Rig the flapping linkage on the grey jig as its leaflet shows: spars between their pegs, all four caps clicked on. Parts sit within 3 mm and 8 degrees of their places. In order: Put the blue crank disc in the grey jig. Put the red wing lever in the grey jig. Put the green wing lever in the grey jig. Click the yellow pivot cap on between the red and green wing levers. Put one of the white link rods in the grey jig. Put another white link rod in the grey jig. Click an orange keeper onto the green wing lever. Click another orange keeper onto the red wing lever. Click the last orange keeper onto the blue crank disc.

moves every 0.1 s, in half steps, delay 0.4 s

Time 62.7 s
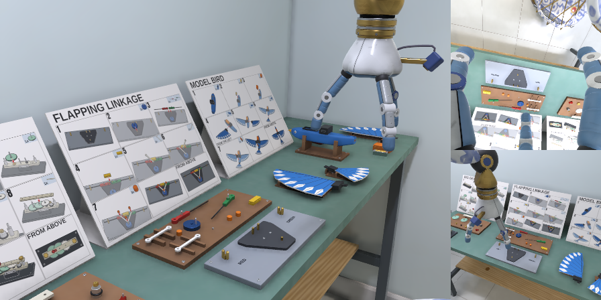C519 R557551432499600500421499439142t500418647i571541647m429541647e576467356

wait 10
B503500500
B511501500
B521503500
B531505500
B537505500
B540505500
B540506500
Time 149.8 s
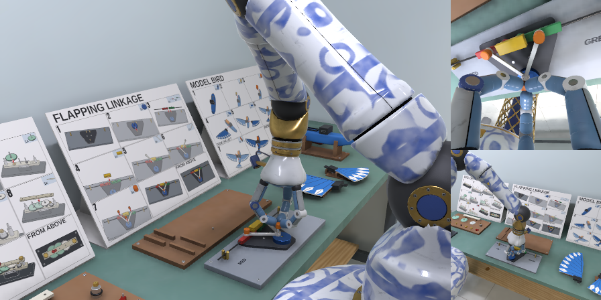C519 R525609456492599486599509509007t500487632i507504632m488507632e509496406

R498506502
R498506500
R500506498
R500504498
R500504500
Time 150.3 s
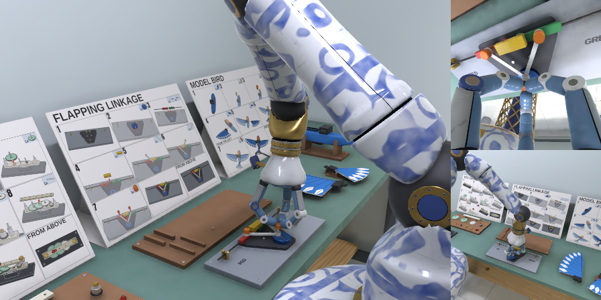C519 R525609456493599485599508509007t500487632i507504632m488507632e508496406

hold
hold
hold
R500502500t500505497i493497495m507495494
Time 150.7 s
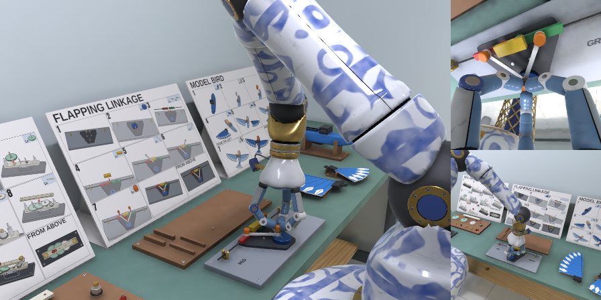C519 R525611456493599485599508509007t500487632i507504632m488507632e508497407

R500504500500498498500t500509494i488494490m513492490
R500506500t500512492i484491486m516490486
R500510500500500500500
R500514500m517490486
R500516500
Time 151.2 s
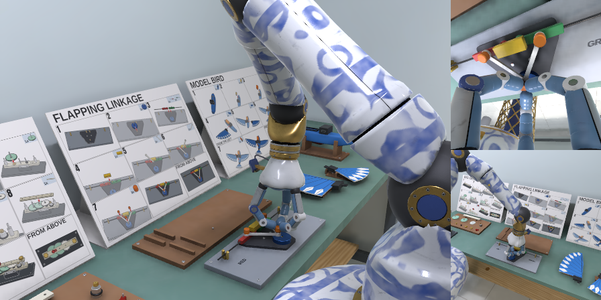C519 R525611456493599485599508509007t500487632i507504632m488507632e508497407

R500510498
R500504498t500513491m516490488
hold
hold
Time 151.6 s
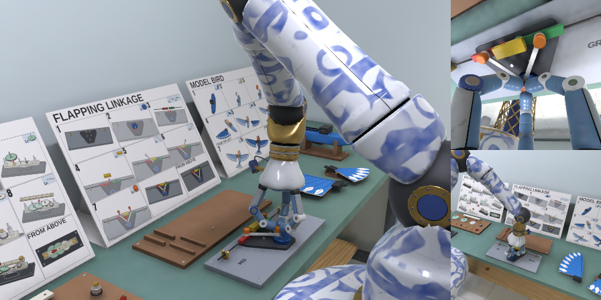C519 R525612456494599485599508509007t500487632i506503631m488507631e508498407

R500500500
R500496500500504500500
R502496500500520500500
R504496500500536500500
R502498500500528500500
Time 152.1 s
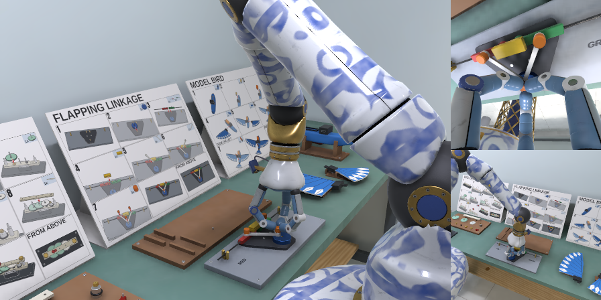C519 R525612456494599485599508509007t500487632i506503632m488507631e508497407

R500498500500512500500
hold
R500500500
Rt500510493i488493489m513492490
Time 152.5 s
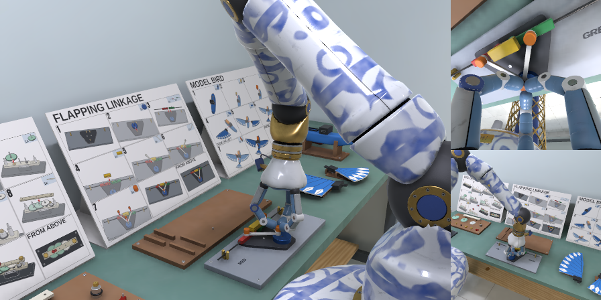C519 R525611456491599486599508493006t500487633i506503632m488507632e508497407

Rt500503498i496498497m505497497
R500502500t500499500i501500500m499500500
Ri501501500m499501500
Rt500498500i502501500m498501500
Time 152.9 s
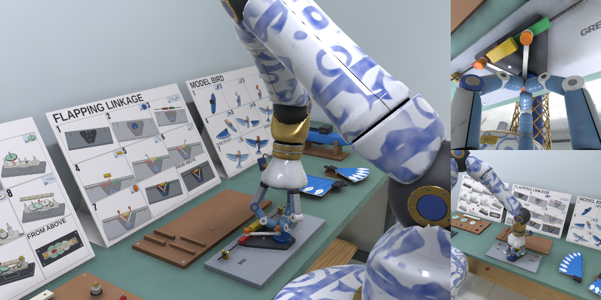C519 R525611456491599486599508491006t500487633i506503632m488507632e508497407

Rt500497500i502502500m497501500
Rt500494500i506504500m495503500
Ri509505500m495503500
Rm498501501
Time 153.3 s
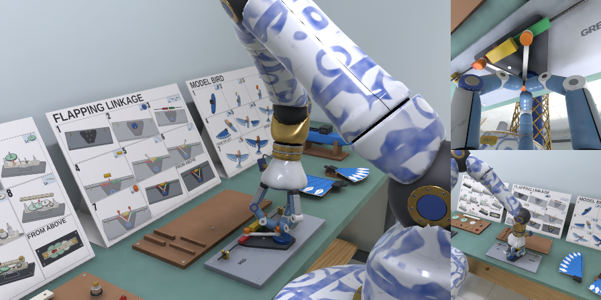C519 R525611456491599486599508491009t500486633i507504632m488508632e508497407

R500496500i505503501
R500492500
R500482500
R502470500
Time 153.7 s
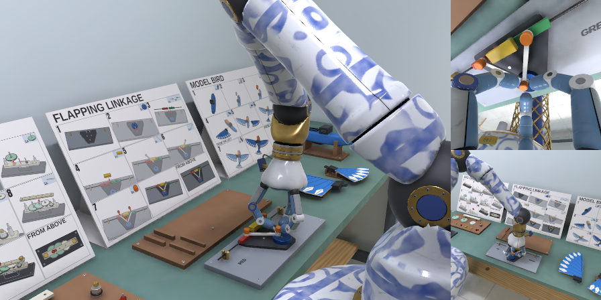C519 R525611456491599486599508491021t500481633i514508632m483510632e508497407

R504444500e507476474
R508422502e513466466
R516406503e523460465
R522404505
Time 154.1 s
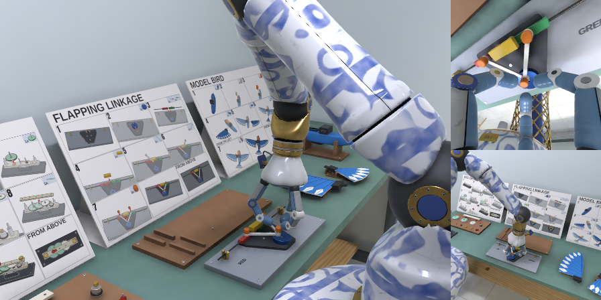C519 R525609456491599486599508491024t500480633i517510633m483510633e508496406

R522420505
R518442503
R510470502
hold
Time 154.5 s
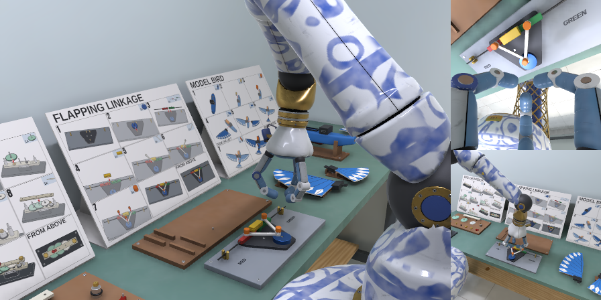C519 R528592457491599487599508491024t500480633i517510633m483510633e511489400

hold
hold
hold
hold
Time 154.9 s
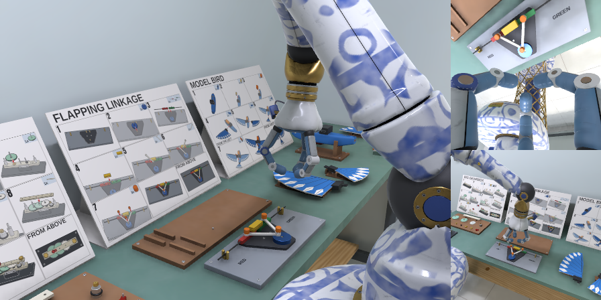C519 R531582457491599486599508491024t500480633i517510633m483510633e516484396

hold
hold
hold
hold
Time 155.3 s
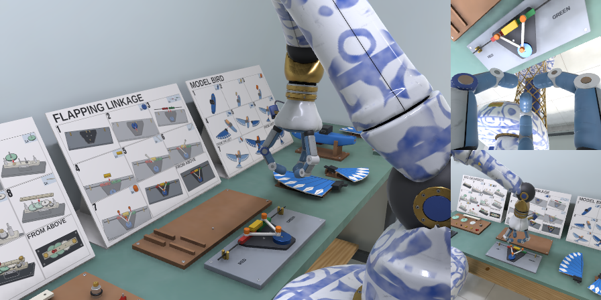C519 R531582457491599486599508491024t500480633i517510633m483510633e516484396

hold
hold
hold
hold
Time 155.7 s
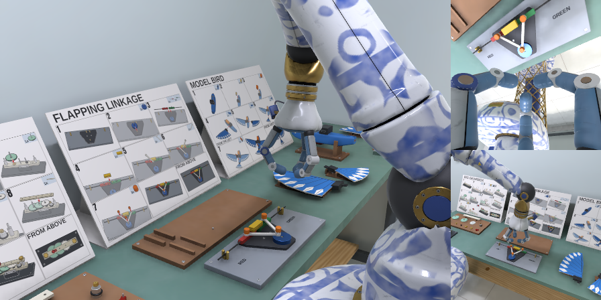C519 R531582457491599486599508491024t500480633i517510633m483510633e516484396

done
